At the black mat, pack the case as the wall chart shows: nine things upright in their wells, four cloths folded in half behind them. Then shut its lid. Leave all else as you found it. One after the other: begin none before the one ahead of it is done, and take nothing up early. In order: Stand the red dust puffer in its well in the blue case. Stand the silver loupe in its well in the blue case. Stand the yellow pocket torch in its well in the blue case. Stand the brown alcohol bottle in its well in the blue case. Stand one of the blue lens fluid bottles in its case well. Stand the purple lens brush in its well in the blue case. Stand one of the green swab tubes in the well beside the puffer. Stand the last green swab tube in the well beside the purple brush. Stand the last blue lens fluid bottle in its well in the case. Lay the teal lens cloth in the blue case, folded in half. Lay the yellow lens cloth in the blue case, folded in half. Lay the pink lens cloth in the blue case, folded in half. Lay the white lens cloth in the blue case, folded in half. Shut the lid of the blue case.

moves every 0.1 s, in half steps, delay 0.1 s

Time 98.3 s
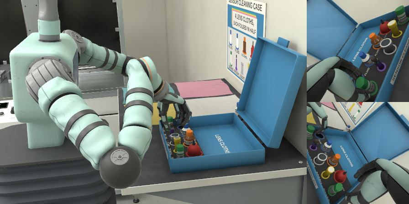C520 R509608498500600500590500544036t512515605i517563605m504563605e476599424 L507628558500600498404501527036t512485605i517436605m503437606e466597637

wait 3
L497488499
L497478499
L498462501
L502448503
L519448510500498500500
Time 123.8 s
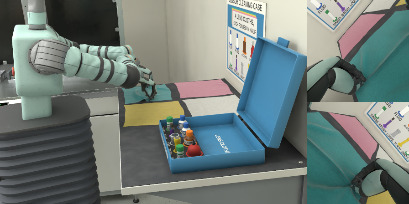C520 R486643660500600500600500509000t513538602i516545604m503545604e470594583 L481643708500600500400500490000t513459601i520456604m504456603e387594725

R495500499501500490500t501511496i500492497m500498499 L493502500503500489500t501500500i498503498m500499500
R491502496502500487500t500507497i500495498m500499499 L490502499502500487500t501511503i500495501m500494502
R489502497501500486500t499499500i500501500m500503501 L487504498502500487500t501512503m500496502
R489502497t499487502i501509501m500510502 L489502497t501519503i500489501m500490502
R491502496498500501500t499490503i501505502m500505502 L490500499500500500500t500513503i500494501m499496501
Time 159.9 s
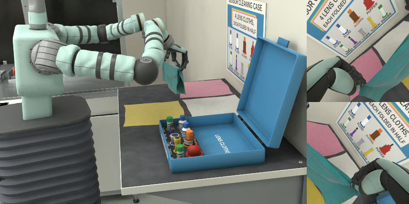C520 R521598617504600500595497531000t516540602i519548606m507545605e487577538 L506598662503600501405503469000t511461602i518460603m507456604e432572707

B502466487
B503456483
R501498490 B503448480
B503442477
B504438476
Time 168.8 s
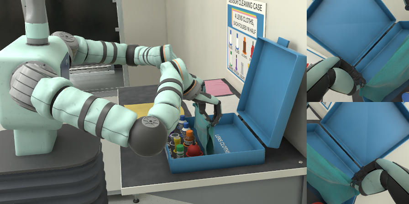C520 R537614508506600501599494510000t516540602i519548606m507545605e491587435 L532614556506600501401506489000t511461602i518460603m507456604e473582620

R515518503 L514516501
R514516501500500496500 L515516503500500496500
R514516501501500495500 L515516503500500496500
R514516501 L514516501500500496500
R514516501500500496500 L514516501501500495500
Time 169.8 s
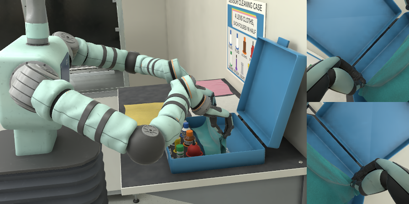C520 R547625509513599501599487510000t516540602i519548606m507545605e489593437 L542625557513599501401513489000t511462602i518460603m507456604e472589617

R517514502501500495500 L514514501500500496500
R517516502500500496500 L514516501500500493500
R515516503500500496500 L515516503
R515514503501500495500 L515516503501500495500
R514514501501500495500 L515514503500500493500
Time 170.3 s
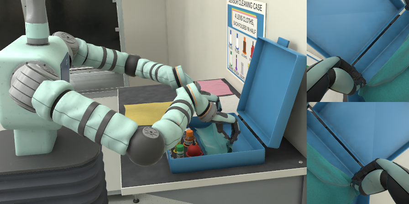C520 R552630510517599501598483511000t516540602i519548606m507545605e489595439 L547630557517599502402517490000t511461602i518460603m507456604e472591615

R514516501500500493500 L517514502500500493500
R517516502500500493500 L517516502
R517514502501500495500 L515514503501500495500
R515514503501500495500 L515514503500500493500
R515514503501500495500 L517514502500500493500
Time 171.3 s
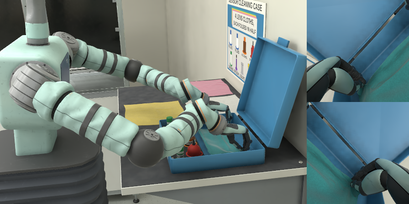C520 R562640511526597503596474510000t516540602i519548606m507545605e488599444 L557640559526596503404526490000t511461602i518461603m507456604e473595610

R503500501 L503500501501500497500
hold
hold
hold
hold
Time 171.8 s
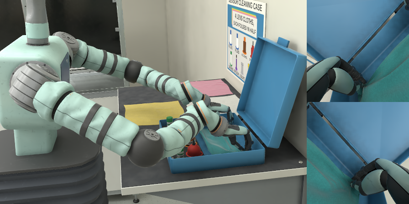C520 R563641511527596503596473510000t516540602i519548606m507544605e488599444 L558641559528596503404528490000t511461602i518461603m507456604e473596610

hold
hold
R499498498 L500498500
R501498497
L499498498
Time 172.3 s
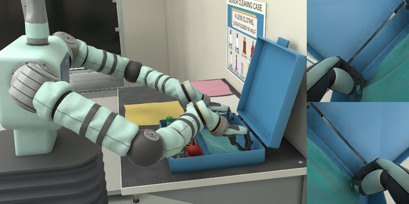C520 R563641511527596503596473510000t516539603i519548606m507543605e488599444 L558641559528596503404528490000t511461602i518461603m507456604e473596610

hold
hold
hold
hold
hold
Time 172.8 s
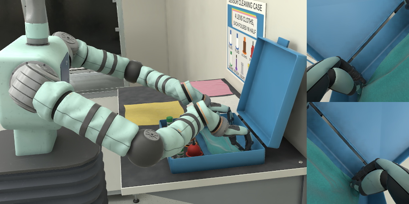C520 R564641511527596503596473510000t517539603i518548606m507542604e488599444 L558641558528596503404528490000t511461602i518461603m507456604e473596609

hold
hold
hold
hold
hold
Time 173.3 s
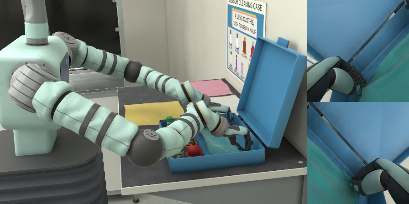C520 R563641511527596503596473510000t517539603i518548606m507542604e488599444 L558641558528596503404528490000t511461602i518461603m507456604e473596609

hold
Rt501527483i498477488m498492495 Lt506474485
R497496499t499517491i498483493m498495497 L498494501t505483492i499509495m497506496
R497494499t496497499i499498498m497506500 L497492499t503503500i500494500m497496499
R496492500t496485502i500506500m497510501 L496492500t503515503i501485502m497490501
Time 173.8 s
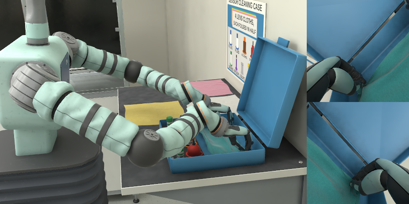C520 R563641511527596503596473510000t517539602i517549606m506541604e488599444 L558641558528596503404528490000t510462602i517461603m506456604e473596610

R497492499t496483502i502507500m498515502 L496494500t505517503i502483502m499488501
R497492499t496483502m499513502 L497494499t506518503m499489501
R497492499t499493501m500506501 L497492499t507520503i500495501m499487502
R497490499t500499500i500501500m500501500 L497490499t508522504m498486503
R497484499 L497486499t509524504i500501500m498484504
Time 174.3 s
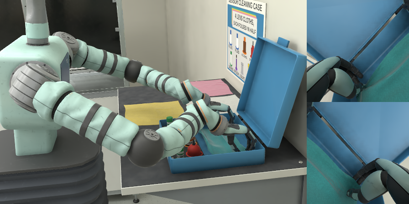C520 R563639511527596503596473510022t512522604i518555606m503557605e488599444 L558639558528596503404528490004t508465601i518444605m504453602e473596610

R497480499t500499500i500501500m500501500 L497480499t511526504i500499500m498480504
R496474500t500499500 L496474500t513528503m498478504e506484503
R494468501t500498500i500502500m500502500 L495468499t514530503m498475505
R493464500t500496500i500504500m500504500 L493462500t516535502i500497500m498470504
R492458498t500498500i500502500m500502500e508482493 L491458501t517535503i500499500m498469505
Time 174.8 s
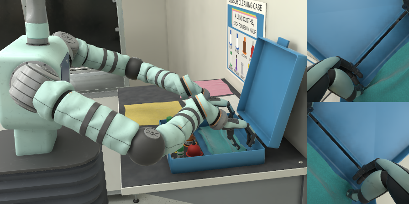C520 R563634511527596503596473510023t513522604i518557606m503557605e489597443 L558634558528596503405528490008t508469601i518443606m504453601e474593611

R490454499t500495500i500505500m500505500e509478492 L490456499t520541500i500494500m497461503
R490458499t500496500 L490458499t499501500m500498500
R493474500 L493472500t491486501i500496500m501511500
Lt489481502m502516500
R498496501
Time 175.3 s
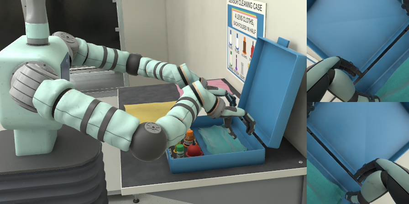C520 R561625510527596503596473510033t512517604i518562606m503563605e490593441 L556625558528596503405528490053t519497605i518437606m502427606e474589613

Lt497494499
hold
Lm500501500
R494494501t500499500i500501500 L496494500
R490490503 L490490503499500503500
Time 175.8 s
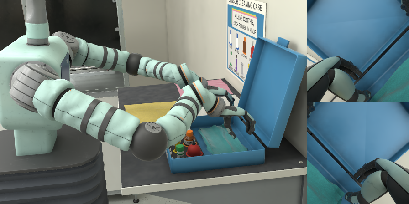C520 R561624511527596503596473510034t512516604i518563606m503563605e491593441 L556624558528596503404528490035t513485604i518437606m503436605e474589613

R482482506499500503500m500501500 L483482507500500504500t500501501i500499500m500499500
R472472512500500507500t500499500i500501500 L475472512499500505500
R462464518501502509500t500498500i500502500m500502500 L463466517498500508500t500502500i500498500m500498500
R453464523499502510500m500502500 L454466520500502512500
R447472524497502511500t500497500i500502500m500503500 L450470525500502512500t500502500i500498500m500498500e485476534
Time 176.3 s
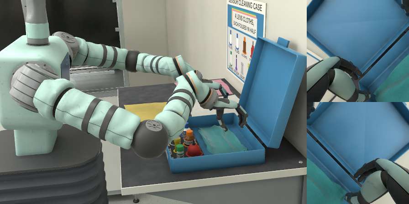C520 R554618514522597503597478510038t512514604i518564606m503564605e491592442 L549619561522597502403522490038t513486605i518436606m503435606e472587618

R443480526498502513500m500502500 L446480527500502512500e480478537
R440488528500502512500t501498500i500502500m500502500 L442490527498500513500t500502500i500498500m500498500e477484536
R440494528500502512500 L442494527498500513500
R439498526498500513500t500498500i500503500m500502500e503502526 L442496527500502512500t500502500i500497500m500498500
R439496526497500511500t500498500i500502500e503500526 L442498527501502513500i500498500
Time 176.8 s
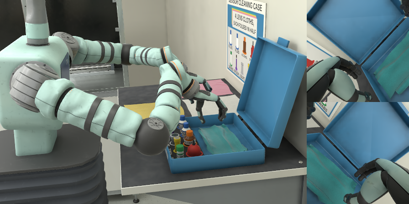C520 R538615521512599502599488508043t513512604i518567606m503567605e492593447 L534615569512599501401512491043t512488605i518433606m503433606e466582629

R442498524499502510500t500498500i500502500m500502500e503502529 L445498525498500513500t500502500i500498500m500498500
R449498523499502510500 L450496522499500510500
R460496519498500508500t500499500 L461496516501500509500i500499500
R474496511499500505500t500499500 L474498511500500507500
R486498504 L487498505
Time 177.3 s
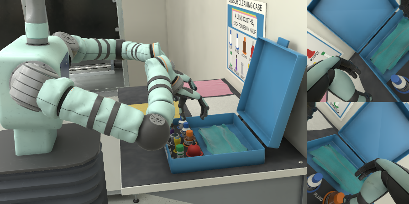C520 R525615528504600500600496508047t513510604i518569606m503569605e493593454 L521615575503600500400503492046t512490605i518431606m503431606e458578637

R493498500
hold
hold
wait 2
B499503500
B496510500
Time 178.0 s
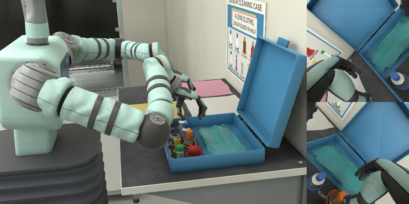C520 R524615528503600500600497508047t513509604i518569606m503569605e493593454 L520615576502600500400502492047t512490605i518431606m503431606e457578638

B493521500
B489533500
B485542500
B482550501
B481556501
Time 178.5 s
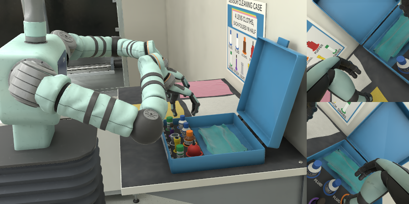C520 R518615541503600500600497508047t513509604i518569606m503569605e487593468 L514615588502600500400502492047t512490605i518431606m503431606e451578652

B480559500
B479560500
B479558501
B481555501
B483549500
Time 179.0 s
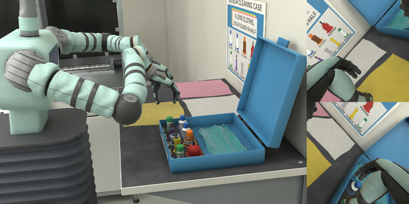C520 R503615573503600500600497508047t513509604i518569606m503569605e473593499 L499616620502600500400502492047t512490605i518431606m503431606e436578682

B485541500
B489532500
B493522500
B497510500
hold
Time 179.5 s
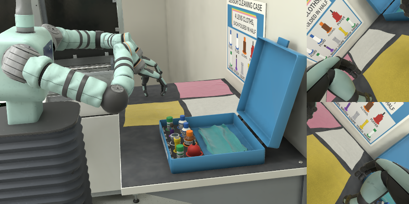C520 R493615593503600500600497508047t513509604i518569606m503569605e463593518 L490615640502600500400502492047t512490605i518431606m503431606e428578701

hold
hold
R496496505500500500500
hold
hold
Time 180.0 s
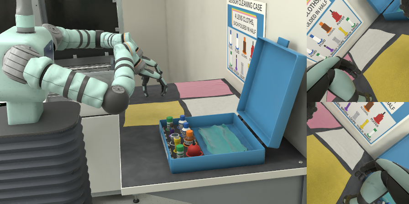C520 R494615592503600500600497508047t513509604i518569606m503569605e463593519 L490615640502600500400502492047t512490605i518431606m503431606e427578702

R498496497
hold
hold
R497500499 L497500499
R497504499 L497504499
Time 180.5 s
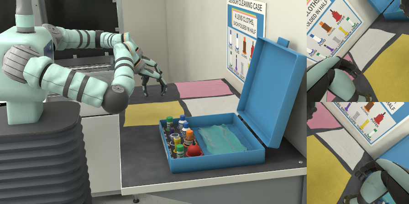C520 R494615593503600500600497508047t513509604i518569606m503569605e463593519 L490615640502600500400502492047t512490605i518431606m503431606e427578702

R497510499 L497510499
R497516499 L497516499
R497524499 L497524499
R497530499 L497530499
R497534499 L497534499
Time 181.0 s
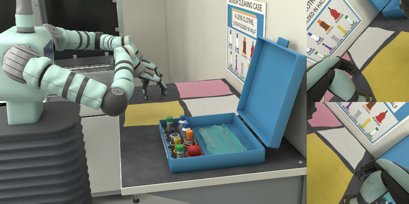C520 R493620593503600500600497508047t513509604i518569606m503569605e462596519 L490620640502600500400502492047t512490605i518431606m503431606e426580702

R497536499 L496536500
R497540499 L496538500
R497540499 L497538499
R497538499 L497538499
R497538499 L497538499
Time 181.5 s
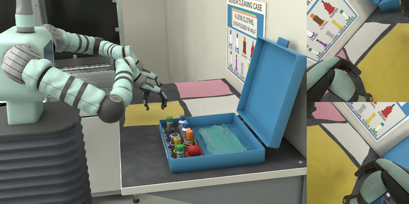C520 R493631593502600500600498508047t513509604i518569606m503569605e459601518 L489631641502600500400502492047t512490605i518431606m503431606e424587702

R497536499 L497536499
R497532499 L499532498
R497524499 L499526498
R498520497 L497518499
R498512497 L497510499
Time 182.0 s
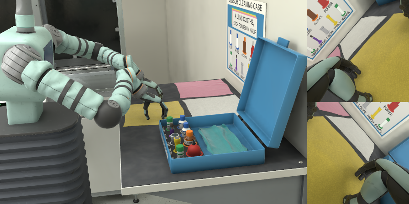C520 R493641594503600500600497508047t513509604i518569606m503569605e457605518 L489641641502600500400502492047t512490605i518431606m503431606e422592700

R497504499 L498506497
R497502499
Lt501501500
Lt502501500
hold
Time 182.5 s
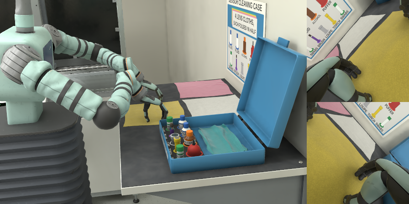C520 R493643593502600500600498508047t512510604i518569606m503569605e456605517 L489643641502600500400502492047t511490604i518431606m503431606e422593700

Rt501500501 Lt502500500
Rt501505500i500497500m500498500 Lt502494500i500504500m500502500
Rt501510499i500494499m500496499 Lt502489499i500507499m500504499
Rt501514498i500491499m500495499 Lt502485499i499509499m500505499
Rt502517498i500491499m500494499 Lt502483498i499509499m500506499
Rt502517498i500492499m500494500 Lt502484498i500507499m500506500
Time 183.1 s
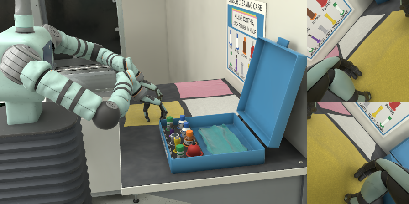C520 R492643593502600500600498508036t512515604i518562605m503565605e456606517 L489643641502600500400502492035t512485604i518438605m503435605e422594700

Rt501510499 Lt501491499
Rt500505499i500498500m500498500 L500500500t501496499i500501500
Rt500497500i500503500m500501500 Lt500503501i500497501m500499500
Rt500492501i500506501m500503500 Lt500508501i500494501m500498500
Rt499491502i500507501m500503501 Lt500510502i500494501m500497501
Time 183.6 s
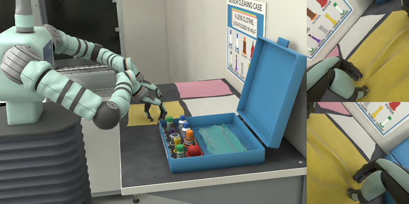C520 R493643593502600500600498508023t513524603i518558604m503561605e456606517 L489643641502600500400502492022t513476603i517442605m503439605e422594700

Rt499490502 Lt500511502i500494501
Rt499490501 Lt499512501
Rt499489501 Lt499512501
Rt499488501 Lt499513501i500499500m500499500
Rt499488501m500501500 Lt500512501
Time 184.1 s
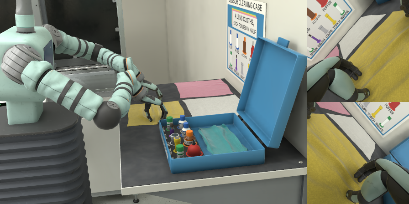C520 R493643593503600500600497508032t513519604i518564605m503563605e456605517 L490643641502600500400502492032t513482604i518436606m503437605e422594700

Rt499488501
Rt500498501i500499500m500499500 Lt500500501i500503499m500501499
Rt500506499i500496499m500497499 Lt500493499i500506499m500503499
R496502498500500500500t501512498i500492499m500495499 Lt501487498i500509498m500505499
Rt501514497i500491499m500495499 Lt501486497i500509499
Rt502520494i499488497m500493498 Lt502481495i500511498m500507499
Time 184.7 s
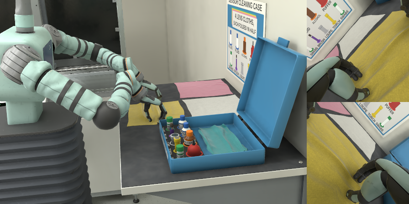C520 R493643593502600500600498508025t513522603i518558605m503560605e456606517 L489643641502600500400502492024t513478604i518442604m503440604e422594700

Rt501515496m500494499 Lt501487496
Rt500505499i500495499 Lt500496499i500503499
Rt499497502i500501501 Lt499503501i500499500m500502500
R495496499t499493503i500503502m500499501 Lt499507503i500497502m500501501
Rt499493503 Lt499510503i500494502m500499501
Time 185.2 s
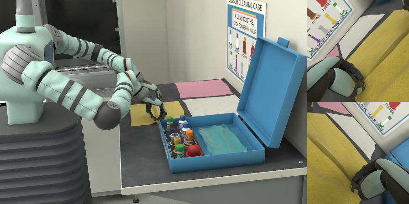C520 R493643593502600500600498508005t514535601i517550603m503554604e456606517 L489643641502600500400502492006t514466601i518450603m503444604e422594700

Lt499512503i500494502m500498501
Rt500496502i500501501 Lt500507502i500496501m500501501
Rt500496501i501502501 Lt500506502i500497501
Rt500494502m500499501 Lt500503502i500500501
Rt499494502 Lt500498500i500502500m500501500
Rt499493502 Lt501489497i500509498m500504499
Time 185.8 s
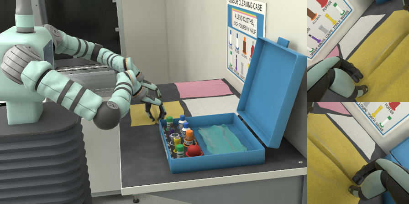C520 R493643593502600500600498508011t513530603i518552605m503554605e456606517 L489643641502600500400502492016t513473604i518445605m503444605e422594700

Rt499493501 Lt502483494i500513496m500507498
Rt499496501i500498500m500498500
Rt500501500 Lt501488495i499508497m500506498
Rt501509498i499494499m500497499 Lt501494498i499505498
Rt501515495i499491497m500495498 Lt501498500i500503499m500502500
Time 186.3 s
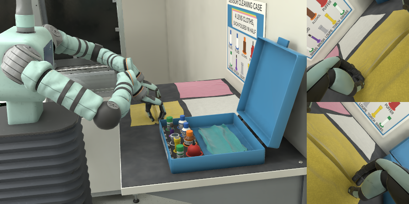C520 R493643593502600500600498508012t513528604i518553605m503553605e456605517 L489643641502600500400502492000t513461600i518454603m503450604e422594700

Rt502518493i499489496m500493497 Lt501497499i500504499m500501500
Rt502516493i500490496m500493498 Lt501494498i500506498m500502500
Rt502513494 Lt501495499m500501500
Rt503522488i499485493m501494497 Lt502488495i499510496m500503499
Rt503522488i499484493m501494497 Lt503485492i499513494m500505498
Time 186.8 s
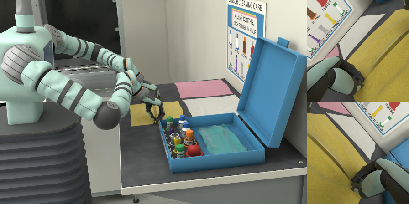C520 R493643593502600500600498508000t514537602i518548604m503547604e456606517 L489643641502600500400502492000t513460601i518454604m503453603e422594700

Rt504525486i499482492m501493497 Lt504479488i499517492m501507497
Rt504525485i500481491m500493497 Lt505479487i500518491m501507497
Rt504524485m500492496 Li500519491
Rt504524485i496483491m500491496 Lm500507497
Lt501509505i501497502m499498503
Lt501506504i501501501m499501502
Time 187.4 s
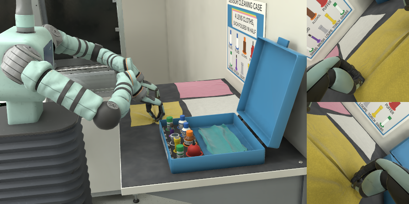C520 R493643594502600500600498508000t513540601i519546604m504546603e456606517 L489643641502600500400502492000t512457600i517455604m504455603e422594700

Rt504525485i497482491 Lt501504504i501501501m500502502
Lt501500502i500503501m500504501
Rm500491496 Lt501498501i500504500m500505500
Lt501497500i500506499m500506500
Rt505525484i498481490m501490495 Lt502494498i499507498m500503498
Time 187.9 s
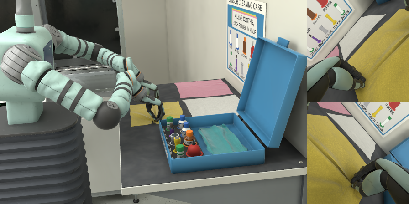C520 R493643594502600500600498508000t512540602i519546604m503546604e456606517 L489643641503600500400503492000t512462605i518455606m503457606e422593700

L497502499t503479491i498516493m501509495
R499496498 L497500499t505466482i496524488m501513493
R499490498 L497494499t507464478i497526485m501514493
R499486498 L499486498t507466479
R498482497 L499482498
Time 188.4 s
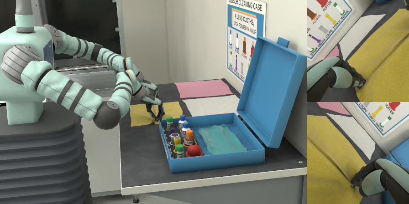C520 R493643594502600500600498508000t513540602i518545604m505546604e456605517 L489643641502600500400502492000t511458604i518460605m504459605e422593700

R496480498 L497480499m501513492
R497482499 L496480498i497521487
R497484499 L496482498
R499486498 L499488498t502502501i500497501m500499500
R499490498 L500492500t502505501m501498500
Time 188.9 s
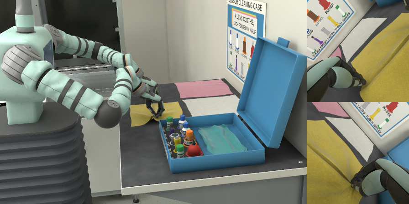C520 R493638593502600500600498508000t513540602i518545604m505546604e457604518 L489638641502600500400502492000t511458604i518462604m503460605e422591701

Re504492500
hold
Lt503487494i498511495m501506497
Lt504483491i498514493m500507496
Lt504482491i498514493m500507496
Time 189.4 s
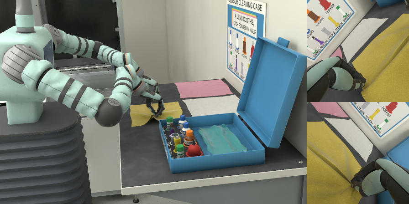C520 R493638593502600500600498508000t513540602i518545604m505546604e457603517 L489638641502600500400502492000t511460604i518458605m504458605e422591701

Lt505482490i499514493m500508495
Lt505479489i498514493m501509495
hold
Lt505482491i498512494m503507497
Lt504487494i498509496m502506498
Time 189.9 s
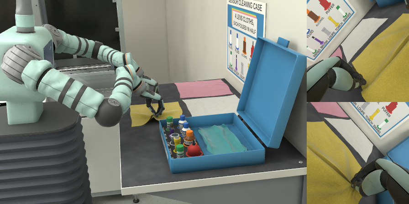C520 R493638593502600500600498508000t513540602i518545604m505546604e457603517 L489638641502600500400502492000t510457602i518462604m502459605e422591701

Lt504490495i499507496m502505497
Lt501506502i499497501m500500499
Lm501499500
Lt501501500i498499500m501501499
Lt504478488i497516491m501509495
Lt505477487i497518491m501510495
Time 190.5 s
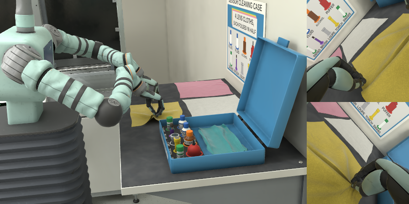C520 R493638593502600500600498508000t513540602i518545604m505546604e457603517 L489638641502600500400502492000t511458603i518459605m504458605e422591701

Lt506472482i497520488m501512493
Lt505476486i497517491m500511494
Lt502496499i499503499m499503499
Lt503489494i499508496m501506497
Lt502506502i500497501m501500500
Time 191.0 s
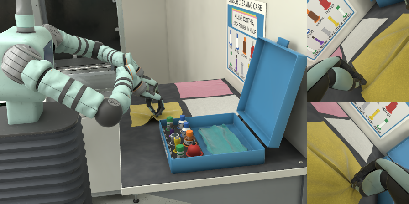C520 R493638593502600500600498508000t513540602i518545604m505546604e457603517 L489638641502600500400502492000t511457602i518461604m503459605e422591701

Lt503494497i500505497m501504498
Lt506481490i500514493m501509495
Lt506476486i498517491m501511494
Lt506475485i498517491
Lt505483491i498511494m502508496
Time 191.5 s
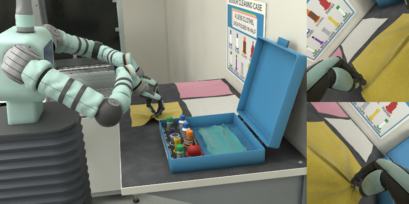C520 R493638593502600500600498508000t513540602i518545604m505546604e457603517 L489638641502600500400502492000t511456602i518463604m502459605e422591701

Lt502496499i499503499m500504499
Lt502497499
Lt503490495i499508496m501506497
Lt501506502i500497501m500500499
Lt503496498i500504498m500504497
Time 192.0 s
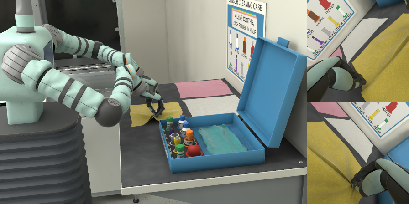C520 R493638593502600500600498508000t513540602i518545604m505546604e457603517 L489638641502600500400502492000t511457602i517461604m503458606e422591701

Lt505483491i500512494m501509495
Lt506478488i498516492m501510495
Lt506476485i498517490m502511494
Lt504484492i498511494m502508496
Lt502507502i500496501m502500500
